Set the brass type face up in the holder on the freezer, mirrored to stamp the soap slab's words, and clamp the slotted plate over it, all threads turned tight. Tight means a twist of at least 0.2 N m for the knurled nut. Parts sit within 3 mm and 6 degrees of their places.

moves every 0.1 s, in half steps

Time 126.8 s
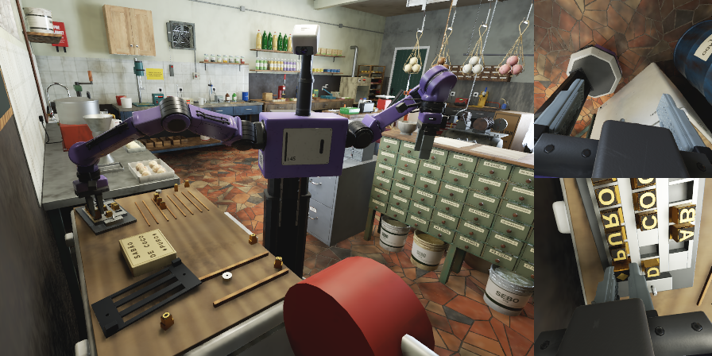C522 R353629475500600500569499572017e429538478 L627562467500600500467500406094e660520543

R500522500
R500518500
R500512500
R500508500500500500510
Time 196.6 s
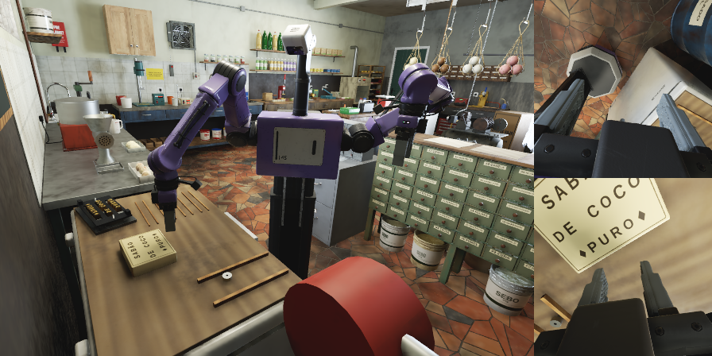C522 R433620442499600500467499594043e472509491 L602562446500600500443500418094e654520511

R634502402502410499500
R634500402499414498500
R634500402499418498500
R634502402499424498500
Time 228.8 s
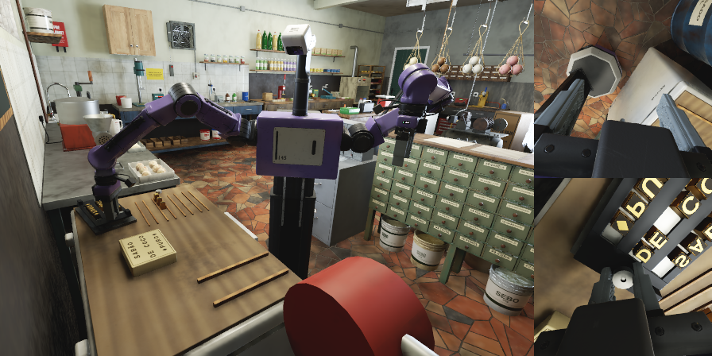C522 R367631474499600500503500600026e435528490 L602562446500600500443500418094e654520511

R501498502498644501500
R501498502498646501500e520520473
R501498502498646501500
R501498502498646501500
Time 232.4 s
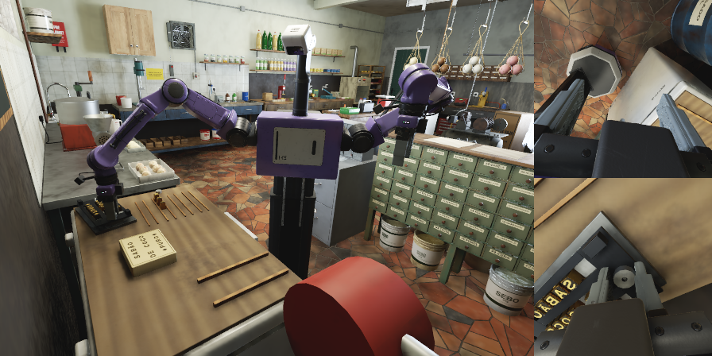C522 R367630475499600501534501406030e417525519 L602562446500600500443500418094e654521511

R502500499500424500500
R500500500500460500500
hold
hold
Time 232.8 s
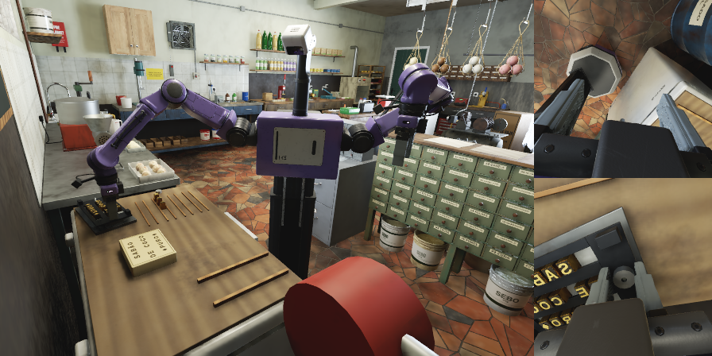C522 R367630475499600500556501417030e415526523 L602562446500600500443500418094e654521511

R500500500500500500470
hold
hold
hold
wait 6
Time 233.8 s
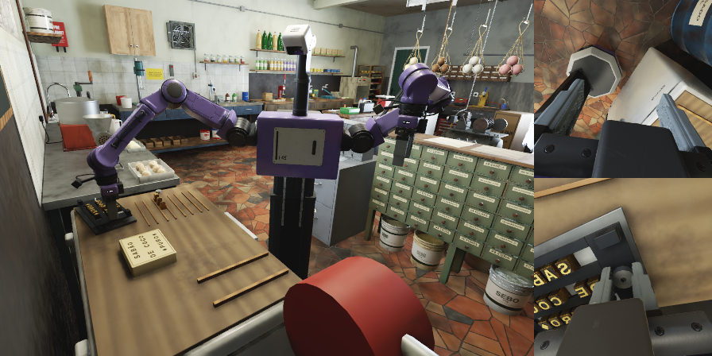C522 R367630474499600500556501417024e415526523 L602562446500600500443500418094e654521511

R500500503500526500500
R500500503500556500500
R500500503500594500500
R500500503500620500500
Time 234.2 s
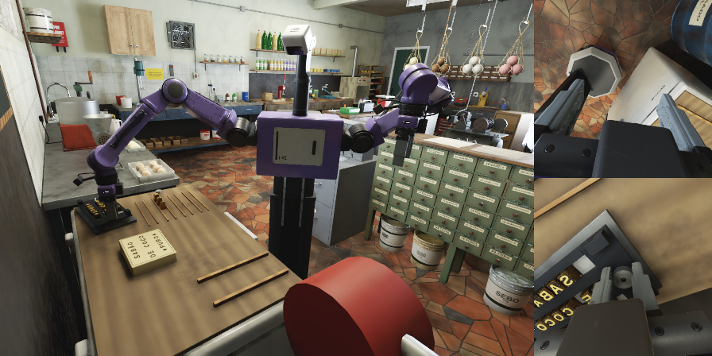C522 R367630474499600500527500404024e416525521 L602562446500600500443500418094e654521511

R500500503498638501500
R500500503498646501500
R500500503500648503500
R500500503500648503500e537494438
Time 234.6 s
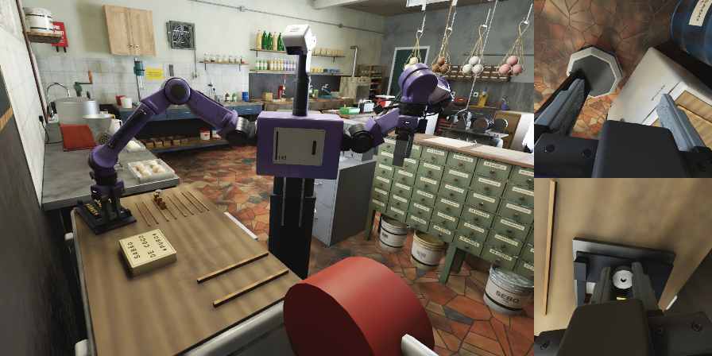C522 R367630474500600500459500409024e421523513 L602562446500600500443500418094e654521511

R500500503500648503500
R500500503500648503500
R500500503500648503500
R500500503500648503500
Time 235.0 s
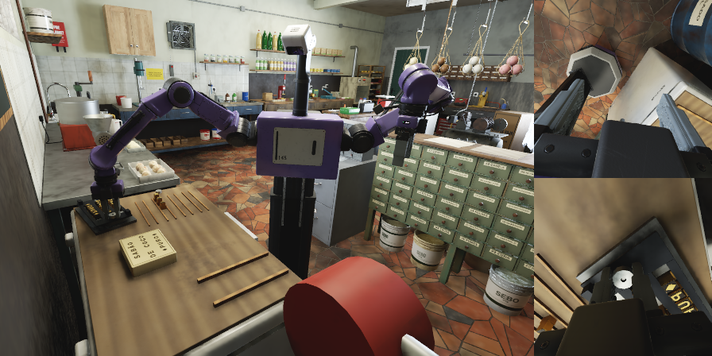C522 R367631474500600500405500468024e426523504 L602562446500600500443500418094e654521511

R501500504500650503500
R501500504500650503500
R501500504500650503500e532514452
R501500504500648503500
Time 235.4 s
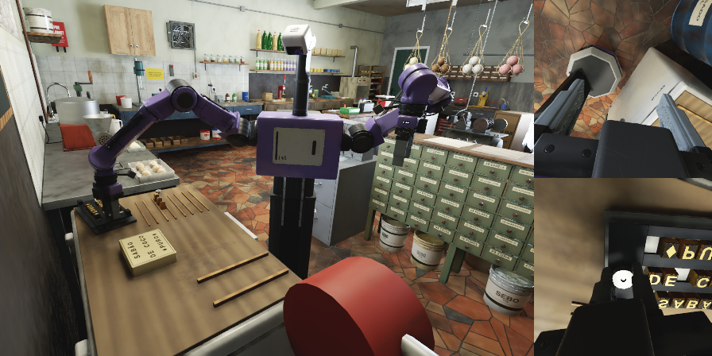C522 R367631474500600500413500548024e430524497 L602562446500600500443500418094e654521511

R501500504500648503500
R501500504500648503500
R501500504500648500500
R501500504500648500500e524522465
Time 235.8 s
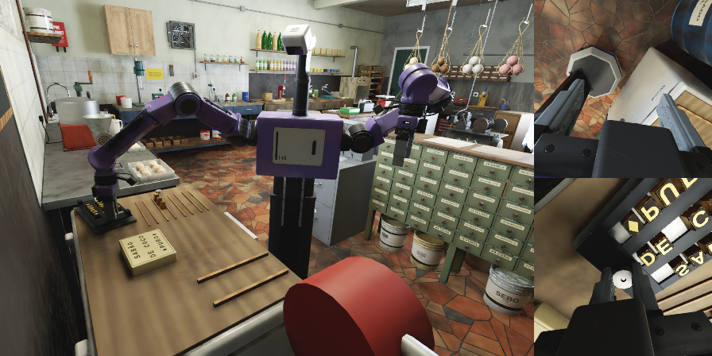C522 R367631474499600500476499597024e434527491 L602562446500600500443500418094e654521511

R502500503498648501500
R501500502498646501500
R501500502498626501500
R501500502498604501500
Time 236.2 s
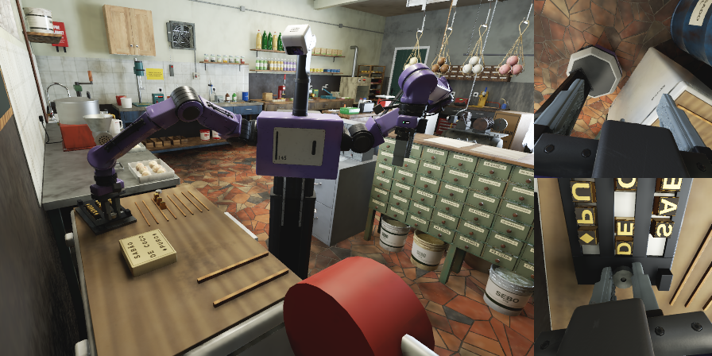C522 R367631474500600501559500581024e437530487 L602562446500600500443500418094e654521511

R501500502500586503500
R501498502500580503500e513512483
R501498502500576503500
R501498502498576501500
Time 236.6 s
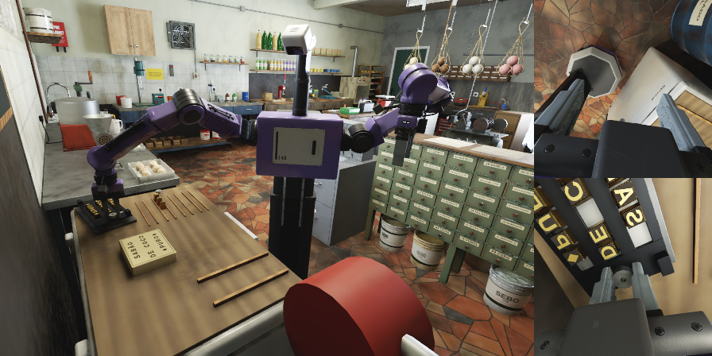C522 R367631474500600501588500548024e439532485 L602562446500600500443500418094e654520511

R501498502500576503500
R501498502500576503500
R501498502500576503500
R501498502498574501500
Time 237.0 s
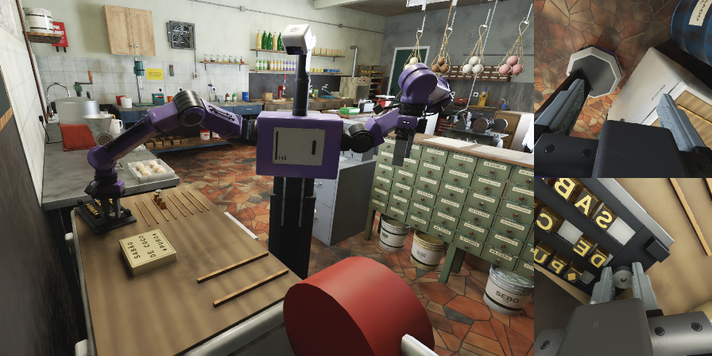C522 R367631474499600501600501509024e440533483 L602562446500600500443500418094e654520511

R501498502500480500500
hold
hold
hold
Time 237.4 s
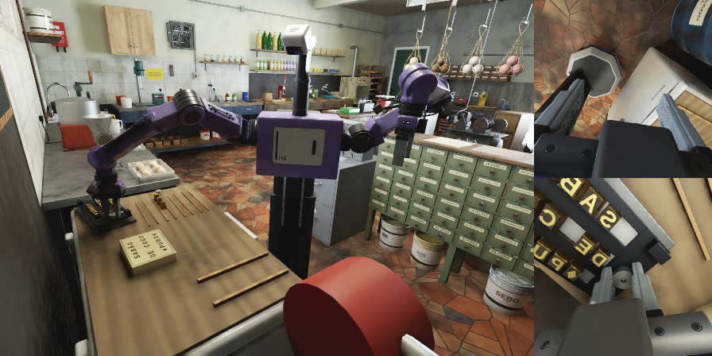C522 R367631475499600501598501520024e439532484 L602562446500600500443500418094e654520511

hold
R502498499500510500500e504506495
R502498499500524500500e504508492
R502498499500534500500
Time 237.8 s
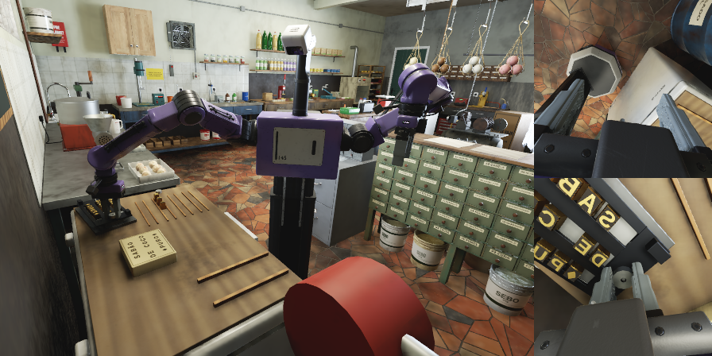C522 R367631475499600501599500515024e439533484 L602562446500600500443500418094e654521511

R502498499500534500500
R500498500500526500500
hold
hold
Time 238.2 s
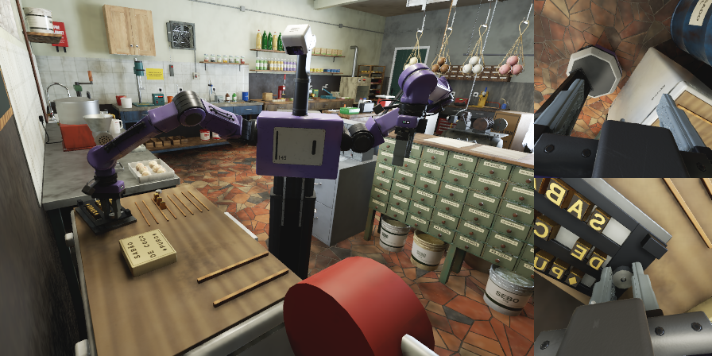C522 R367631474500600501600500504024e440534483 L602562446500600500443500418094e654520511

hold
hold
hold
R500498500500504500510
R500498500500502500505
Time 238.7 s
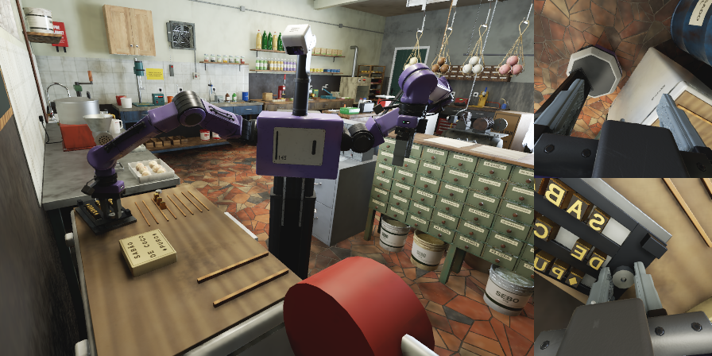C522 R367631474500600501600500502034e440534483 L602562446500600500443500418094e654520511

hold
hold
R501498502
R501478502
R502458506500496500500
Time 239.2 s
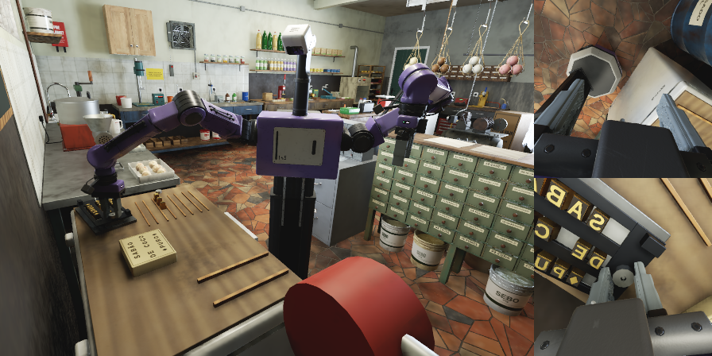C522 R367629475500600501600500502029e440533483 L602562446500600500443500418094e654520511

R509442536500472500500
R516442573500440500500e520440527
R523458605500408500500e513434538
R524476621500388500515e503436548
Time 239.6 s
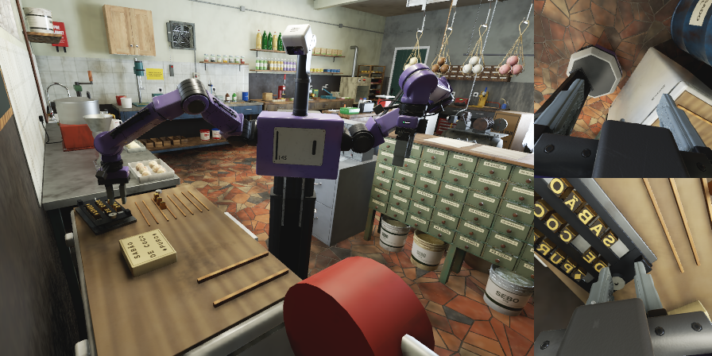C522 R370620486499600500594501535029e442524487 L602562446500600500443500418094e654520511

R526490623500378500500e494442556
R523498619502372499500e486446562
R523500612502370499500e484450566
R524500607502370499500
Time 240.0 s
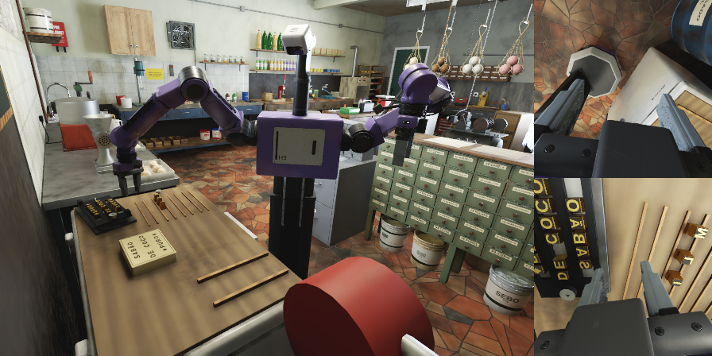C522 R373620505499600500548501588044e441515497 L602562446500600500443500418094e654520511

R523502605502372499500
R523500605502372499500
R524502607502370499500e483464585
R523502609502370499500e489476563
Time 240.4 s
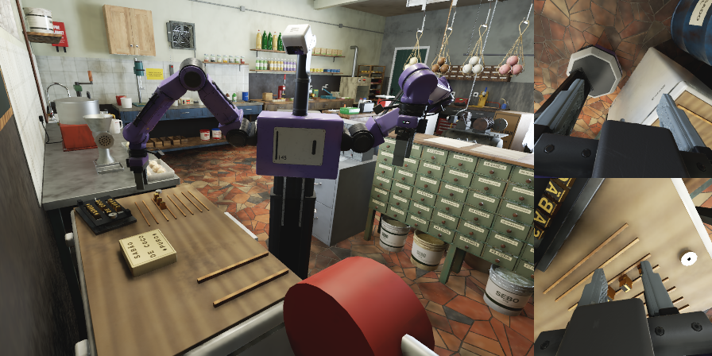C522 R377620522500600499478501598044e438508511 L602562446500600500443500418094e654520511

R525504615503370500500e490490534
R526508620501374502500e488504514
R525522615501386502500e475516506
R521538603502402499500e463522514
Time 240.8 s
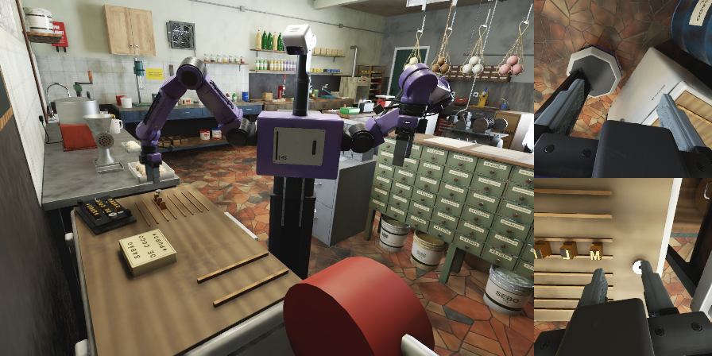C522 R381621539500600499426500567044e435507516 L602562446500600500443500418094e654521511

R513546572503430500500e459526512
R506548542503456500500e464528504
R502542516e472524499
R501534504e479520498
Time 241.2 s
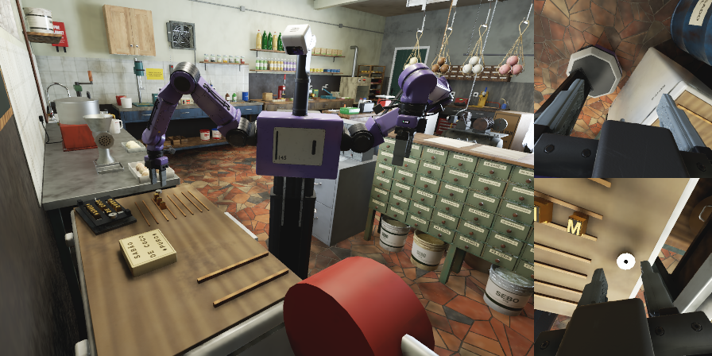C522 R382629548500600500409500540044e429511517 L602562446500600500443500418094e654520511

R502522499e486512501
Re493506500
hold
hold
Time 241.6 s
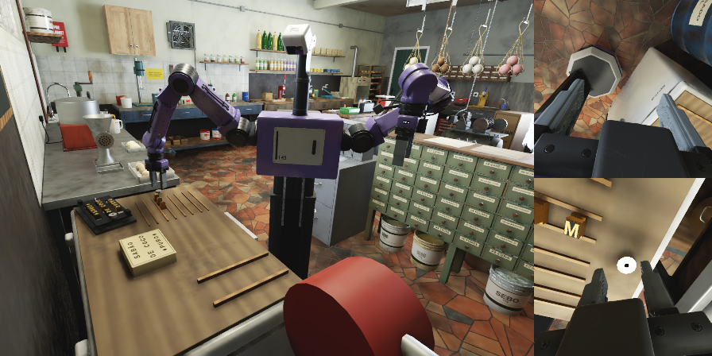C522 R382632548500600500408500540044e427513517 L602562446500600500443500418094e654520511

hold
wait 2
R494510502500504500495
R491520504500508500491
R491530504
